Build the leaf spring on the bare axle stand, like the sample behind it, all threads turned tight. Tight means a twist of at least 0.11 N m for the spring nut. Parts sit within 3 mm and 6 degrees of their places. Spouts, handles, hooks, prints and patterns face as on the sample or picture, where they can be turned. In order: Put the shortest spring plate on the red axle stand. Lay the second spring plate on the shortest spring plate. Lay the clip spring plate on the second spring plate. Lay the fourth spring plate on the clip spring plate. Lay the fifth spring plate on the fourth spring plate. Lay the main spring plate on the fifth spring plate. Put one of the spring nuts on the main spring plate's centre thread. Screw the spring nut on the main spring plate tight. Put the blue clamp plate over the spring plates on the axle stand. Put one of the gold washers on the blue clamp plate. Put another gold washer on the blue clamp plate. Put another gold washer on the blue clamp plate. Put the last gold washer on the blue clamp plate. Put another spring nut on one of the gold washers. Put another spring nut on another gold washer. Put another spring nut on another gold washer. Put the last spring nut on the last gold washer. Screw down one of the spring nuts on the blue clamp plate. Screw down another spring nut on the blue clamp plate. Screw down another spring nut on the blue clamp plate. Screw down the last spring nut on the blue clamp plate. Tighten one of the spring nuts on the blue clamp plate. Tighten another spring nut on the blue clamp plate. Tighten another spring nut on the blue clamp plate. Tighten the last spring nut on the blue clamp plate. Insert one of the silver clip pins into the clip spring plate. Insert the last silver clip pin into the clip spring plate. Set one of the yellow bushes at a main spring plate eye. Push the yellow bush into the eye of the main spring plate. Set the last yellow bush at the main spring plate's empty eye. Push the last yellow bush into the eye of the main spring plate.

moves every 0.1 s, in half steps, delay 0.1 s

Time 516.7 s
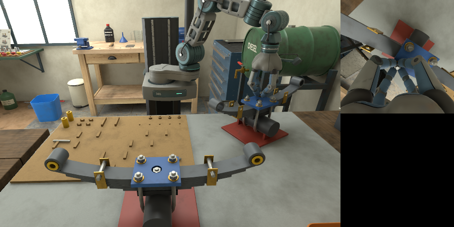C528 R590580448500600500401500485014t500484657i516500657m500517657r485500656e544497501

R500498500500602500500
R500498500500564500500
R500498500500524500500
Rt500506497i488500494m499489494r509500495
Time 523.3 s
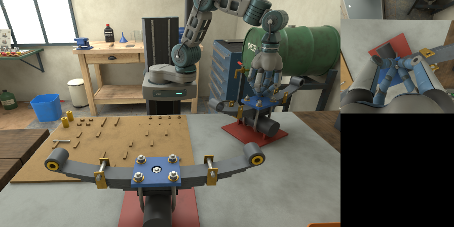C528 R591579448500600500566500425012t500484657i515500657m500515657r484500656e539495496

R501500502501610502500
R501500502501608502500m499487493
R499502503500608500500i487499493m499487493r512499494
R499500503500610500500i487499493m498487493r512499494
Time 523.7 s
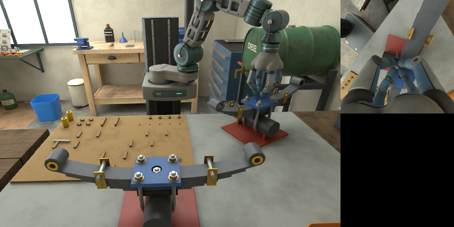C528 R590579448500600501491501400012t500484657i515500657m500515657r484500656e542496498

R501500502500610500500i487499493m498487493r512499494
R501502502500610500500i487499493m498487493r512499494
R501500502500608500500i487499493m498487493r512499494
R501500502500608500500i487499493m498487493r512499494
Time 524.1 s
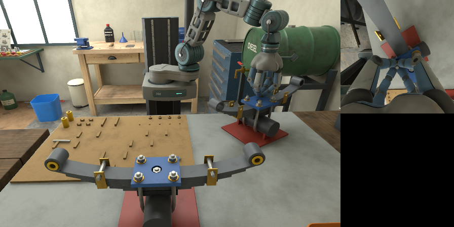C528 R590579448500600500421500439012t500484657i515500657m500516657r484500656e543496500

R501502502500610500500i487499493m498487493r512499494
R501500502500610500500i487499493m498487493r512499494
R501500502500608500500i487499493m498487493r511499494
R501502502500602500500i487499493m498487493r511499494
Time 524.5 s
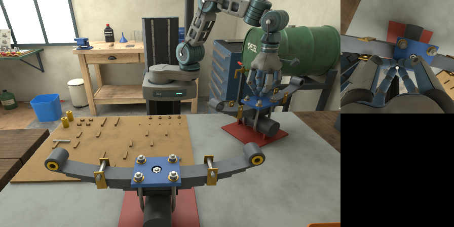C528 R590579448500600500401500515012t500484657i516500657m500516657r485500656e545497502

R501502502500564500500i487499493m498487493r511499494
R500500500500524500500i486499493m498487493r511499494
Ri486499493m498487493r511499495
Ri486499493m497487493r511499494
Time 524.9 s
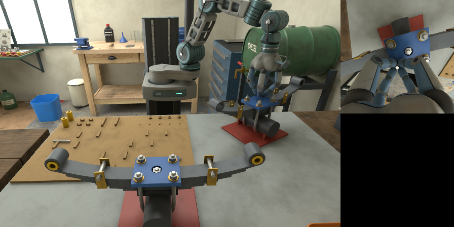C528 R590579448500600500414500552012t500484657i516500657m500515657r485500656e545497503

Rt500506497i490499495m498490495r508499496
R501500502500498500500t500502499i496500498m499497498r503500498
R501500502500496500500t500499500i501500500m500501500r499500500
R500500500500492500500t500497500i503500500m500503500r497500500
R500500500500486500500t500497500i503500500m500503500r497500500
R500502500500470500500
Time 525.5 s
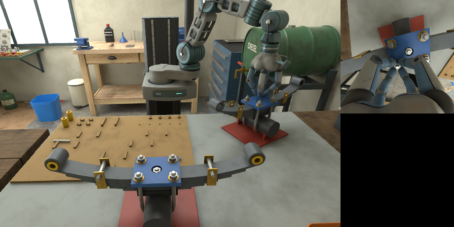C528 R590579448500600500412500548017t500482657i518500657m500518657r483500656e545497502

R502500499500450500500r499500500
R500500500500426500500
R500500500500408500500e498498497
R499500498500400500500t500499500i501500500m500501500r499500500
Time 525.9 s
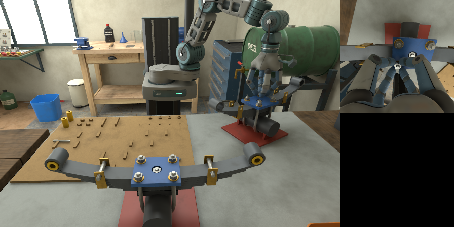C528 R591579448500600500401500515020t500480657i520500657m500519657r481500656e545497502

R500500500500398500500m500502500r498500501
R500500500500398500500
R498498501500400500500i501500500
R498498501500400500500t500499500i501500500r499500500
